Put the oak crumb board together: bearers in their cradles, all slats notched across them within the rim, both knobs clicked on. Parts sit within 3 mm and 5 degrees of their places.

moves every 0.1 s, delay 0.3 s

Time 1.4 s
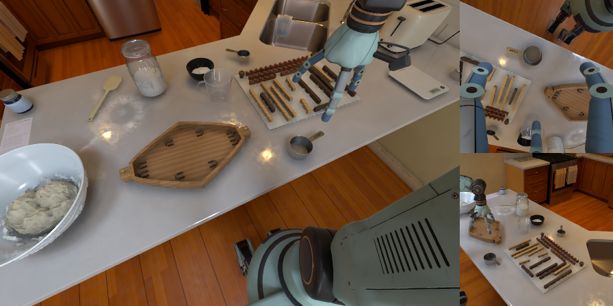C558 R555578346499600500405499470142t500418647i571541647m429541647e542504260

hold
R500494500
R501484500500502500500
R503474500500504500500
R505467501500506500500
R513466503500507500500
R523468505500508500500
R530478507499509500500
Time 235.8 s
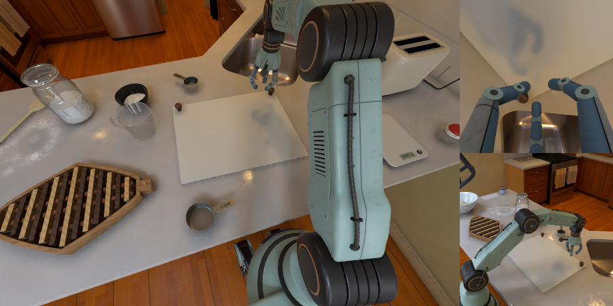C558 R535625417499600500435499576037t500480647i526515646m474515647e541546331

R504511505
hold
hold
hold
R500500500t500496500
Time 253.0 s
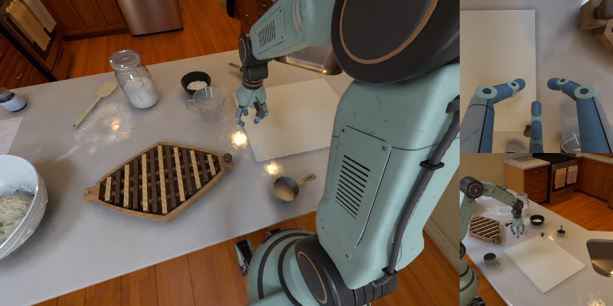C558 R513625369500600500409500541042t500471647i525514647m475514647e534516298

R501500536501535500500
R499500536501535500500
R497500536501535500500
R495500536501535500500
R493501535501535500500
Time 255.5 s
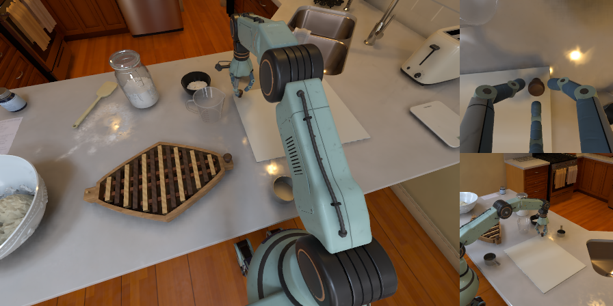C558 R505639420500600500537500593042t500471647i525514647m475514647e526560337

R500500500
hold
Rt500510500i493497501m507496500
Ri494497501m506497501
Ri494497501m506497501
Ri492496499m508496499
Ri493496499
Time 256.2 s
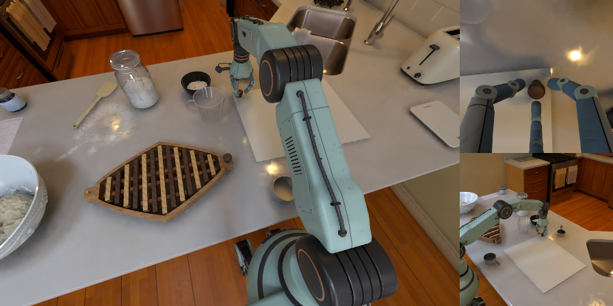C558 R505640420500600500537500593035t500475647i523513647m478513647e526560337

Ri493496499m507496499
Rt500501499i491495498m509495497
Rt500502498i489495497m510495497
Ri487495495m513495495
Rt500505497i486496494m514496494
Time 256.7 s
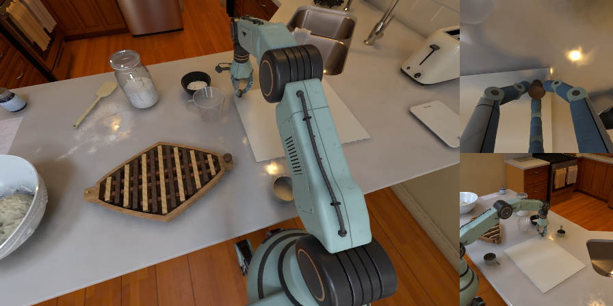C558 R505640420500600500537500593024t500480647i518509648m483509648e526560337

Rt500506497i485497494m515497494
Rt500508497i485498494m516498494
hold
R500499500
R500489500
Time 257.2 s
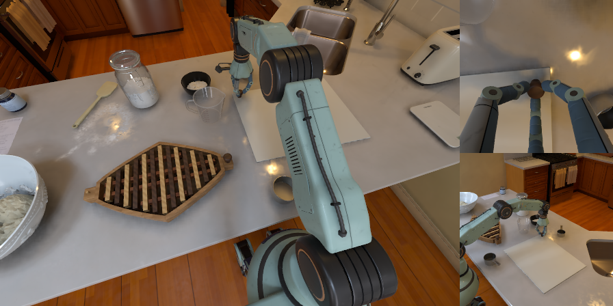C558 R505640420500600500537500593022t500480646i517509648m483508648e526560337

R500475500
R498461498
R495453495
R486449486
R476451476500499500500
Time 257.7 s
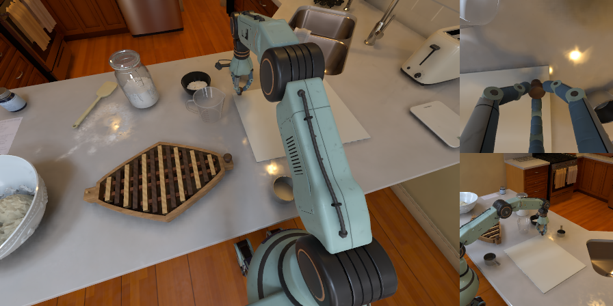C558 R505632420500600500537500593022t500482646i517510649m484510649e527557336

R466460466
R458471459500499500500
R454484456500499500500
R454493455500499500500
R453497455
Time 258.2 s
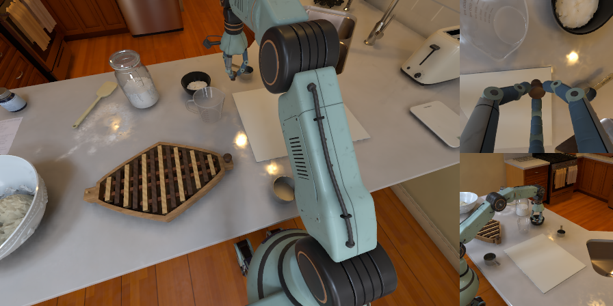C558 R493608408500600501536499593022t500482646i517510649m484510649e522540323

R452499454500498501500
R452500454
R453500454
R453500454499499500500
R453500455499498501500
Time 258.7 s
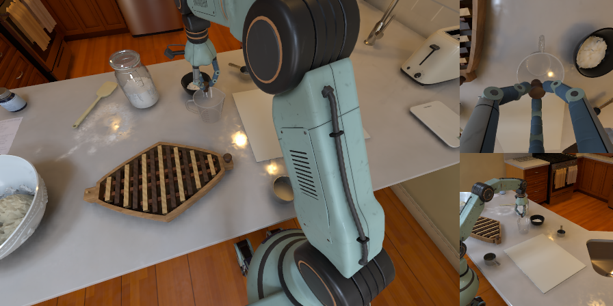C558 R468605382500600502533498594022t500482646i517510649m484510649e514528308

R452500454500498501500
R452500454
R452500454500499501500
R452501454499498501500
R452501455
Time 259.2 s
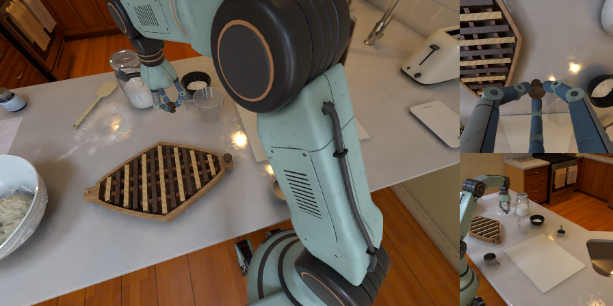C558 R442605357500600502531498595022t500482646i517510649m484510649e505526297

R452500455500499501500
R453500454
R453501454500498501500
R453504455
R453508456
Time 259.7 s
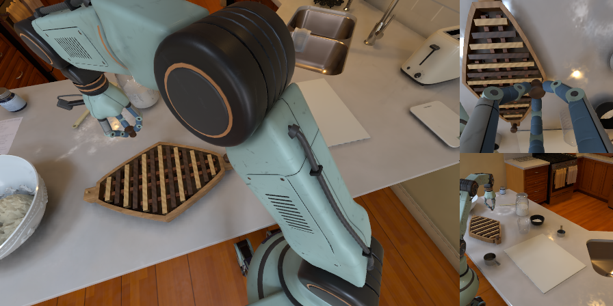C558 R416605331499600502529498596022t500482646i517510649m484510649e492531289

R455516458500499500500
R459524461
R470532471500499501500
R482536483
R491532492
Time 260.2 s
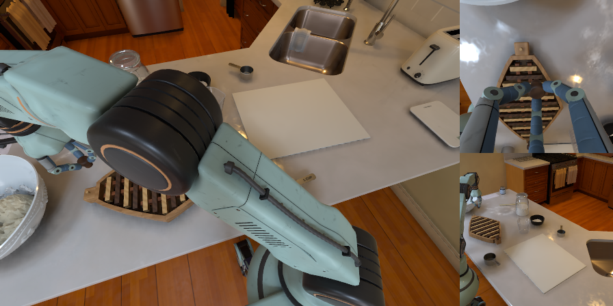C558 R391610307500600503526498596022t500482646i517510649m484510649e474545281

R497524498
R500513500
hold
hold
hold
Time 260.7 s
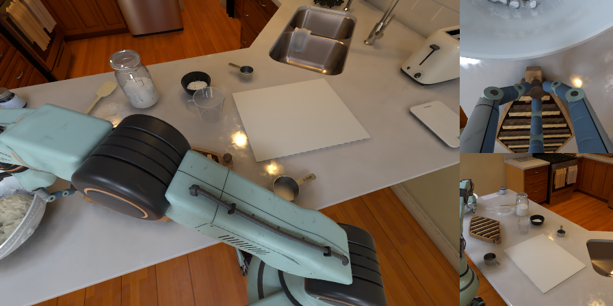C558 R384626300499600502526498597022t500482646i517510649m484510649e469551279

hold
R500501499
R501502498
R502503497
R501503497501500500500
R500504498
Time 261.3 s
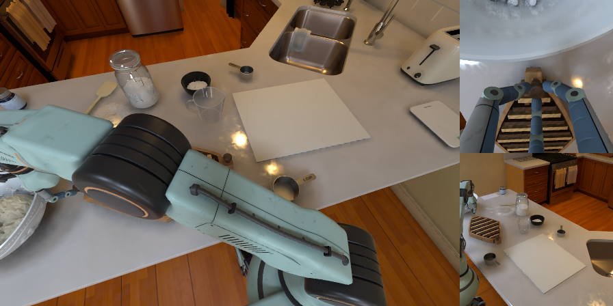C558 R384626299499600502526498597022t500482646i517510649m484510649e470551279

R500505499
R500505500
R500504500
R500504500
R500505500
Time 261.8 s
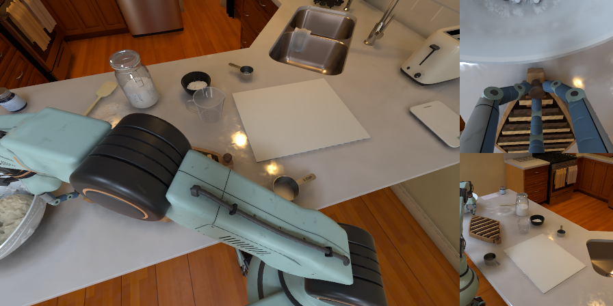C558 R385628299499600503526497597022t500482646i517510649m484510649e470550279

R500504500
hold
hold
hold
Rt500493500i503502500m494503500
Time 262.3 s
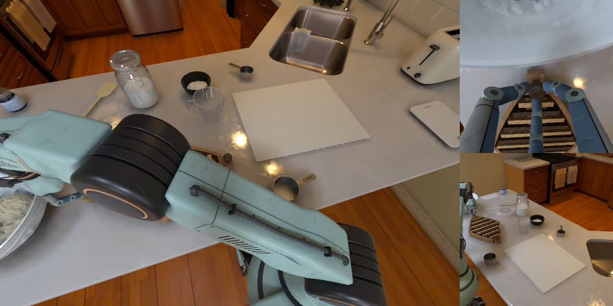C558 R385630299499600503526497597022t500482646i517510649m484510649e469551279

Rt500490500i504503500m493504500
Rt500490499i505503500m494504499
Rt500496501i504502500
Rt500501501i501500499m500500499
Rt500503501m501499499
hold
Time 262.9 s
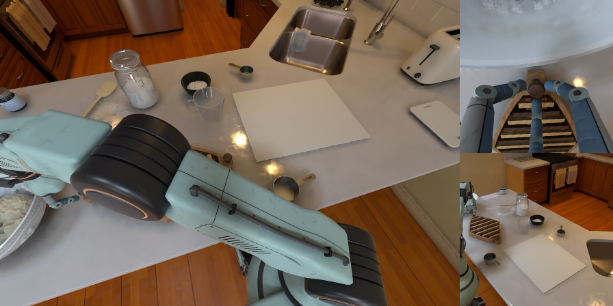C558 R385630299499600503526497597036t500472645i521513649m478514648e469551279

Ri500500499
Ri501500499
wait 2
R500497501499500500500
R500493501498500499500
R500492501498500499500
R500493501498500499500
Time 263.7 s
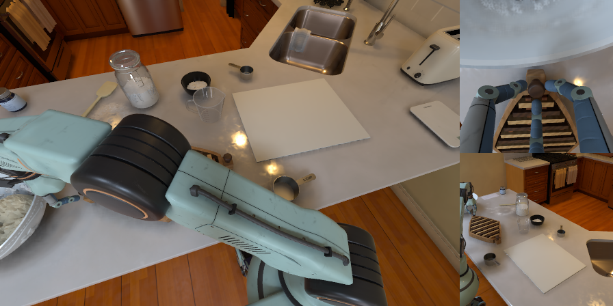C558 R385630299499600503526497597034t500475646i521512647m479513647e470551279

R500495500
hold
hold
hold
Rt500507502i494497501m505496501
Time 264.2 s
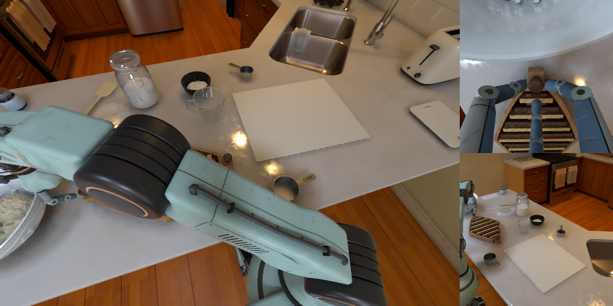C558 R385627299500600500526500597034t500475646i521512647m479513647e469552279

hold
Rt500508502i494497501m506496501
Rt500511499i494496500m507496500
Ri493495499m508496499
Rt500506498i493496498m507496498
Ri495497499
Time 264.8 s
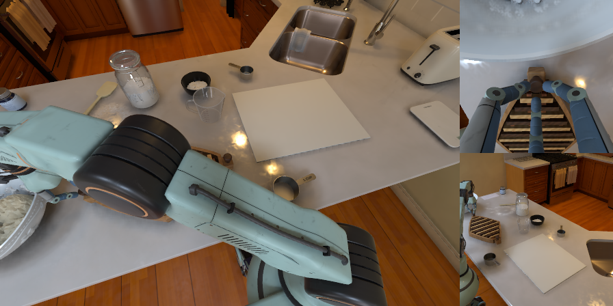C558 R385627299500600500526500597020t500483649i516510648m484509648e469552279

hold
hold
R500502501
R500505501
R500507500
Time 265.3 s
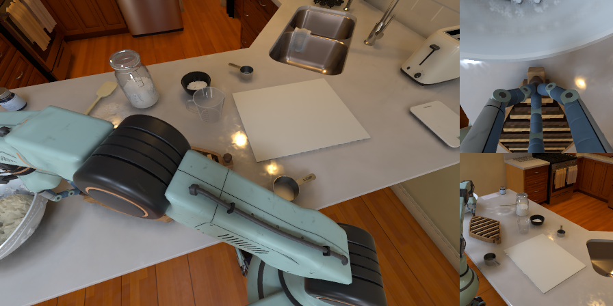C558 R385627299500600500526500597004t500490646i509505647m491505646e469552279

R500507500
R501508500
R501510500m500500501
Rt500499501i501501501
R500508500t500498502m500501502
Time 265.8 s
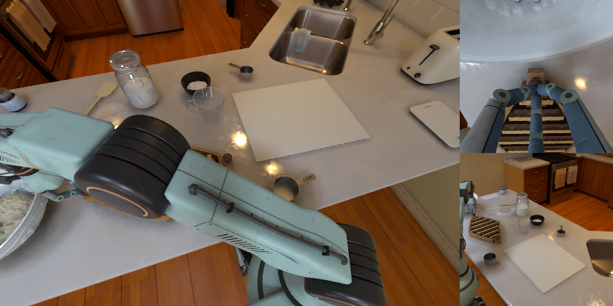C558 R385629299499600500526500597003t500491646i508505646m491505646e469552280

R500501499i502502501
R500494499t500497503i502503502m499502502
R500493500
Rt500501499i499499500m500500499
hold
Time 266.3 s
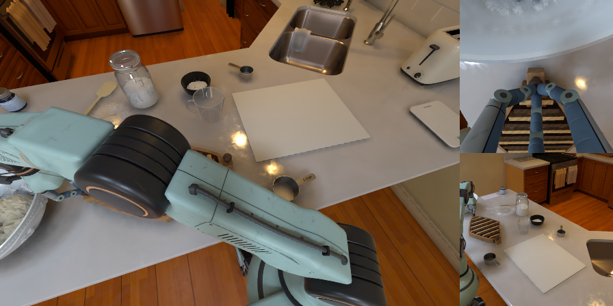C558 R385628299500600500526500597005t500489648i509506647m492505648e469552280

hold
R500488500t500496499i503501499m496501499
R500474500t500484500i513508499m486508500
R502462499t500474500i524514500m476513500
R506457498t500468500i531518500m468518500
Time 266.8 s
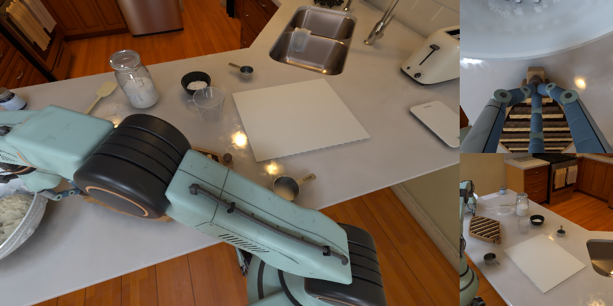C558 R385623299500600500526500597007t500488647i510506647m491506646e470551279

R516462496t500468499i530517500m470517500
R524472494
R526484493
R522495494t500496500
R512500497
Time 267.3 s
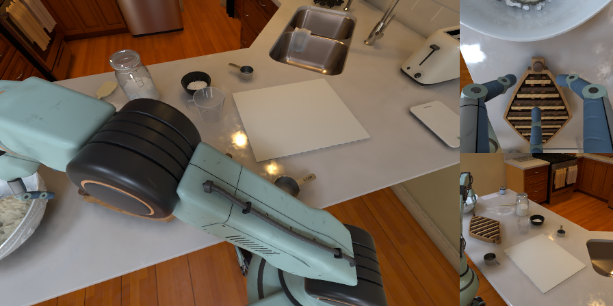C558 R391606298500600500526500597087t500448647i544526647m456526647e477540278

hold
R500501500
hold
hold
hold
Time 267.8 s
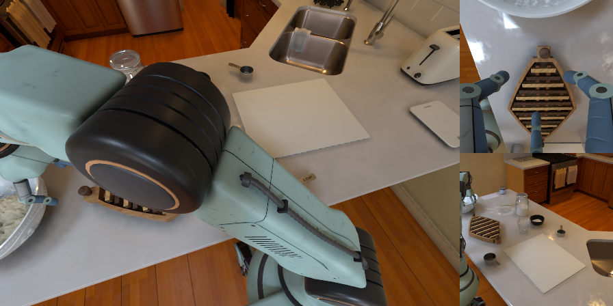C558 R397604296500600500526500597095t500444647i548528647m452528647e482534277

hold
hold
hold
hold
hold
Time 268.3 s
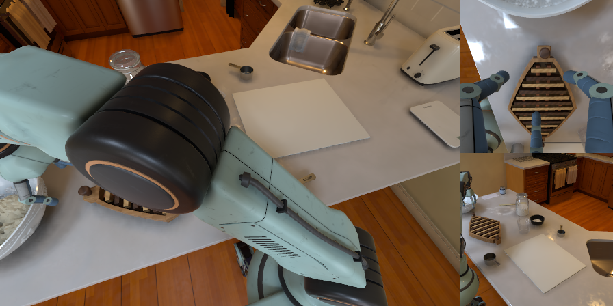C558 R397604296500600500526500597095t500444647i548528647m452528647e482534277

hold
hold
hold
hold
hold
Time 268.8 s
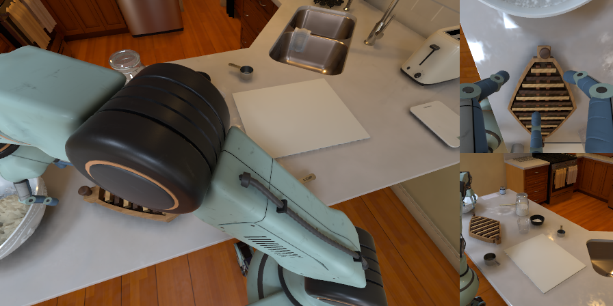C558 R397604296500600500526500597095t500444647i548528647m452528647e482534277

done
